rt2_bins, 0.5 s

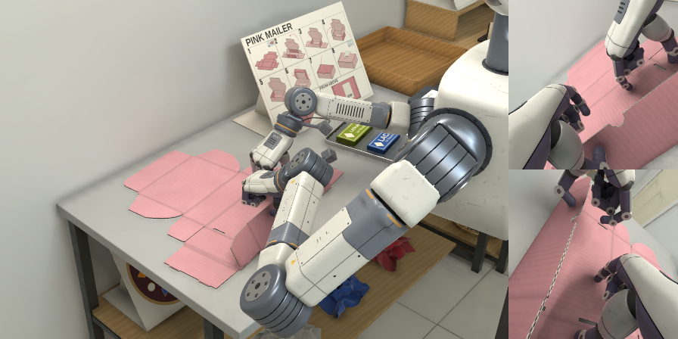R 544 -32 16, 2 0 -100, 18 98 1, 51, tips 11 1 124, 13 91 125, 6 44 73, -10 41 65, -21 39 59. L 486 93 49, 20 -2 -98, -98 9 -20, 30, tips 16 -15 107, 16 -77 108, 6 -44 75, -10 -40 66, -21 -39 60. Base. Camera -240 1121 967, 49 -68 -54, -81 -59 0

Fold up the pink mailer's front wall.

0 128 128 128 128 128 128 118 128 128 128 128 128 128 128 128 128 128 128 128 128 128 128 126 128 129 128 127 128 182 128 127 128 128 128 128 128 128 128 128 128 128 128 128 128 128 128 128
